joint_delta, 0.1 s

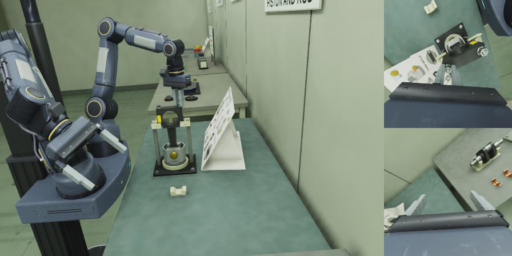R joints 57 -42 -6 136 38 42 126, 253 -397 324, 73 -18 -66, -46 -84 -29, 110. L joints -13 14 8 100 -21 75 -96, 405 154 298, 0 0 -100, -82 57 0, 15. Torso joints 494. Base. Camera 472 -968 631, -2 93 -37, 100 -1 -8

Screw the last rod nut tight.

L511500511501498501411485 B500500500
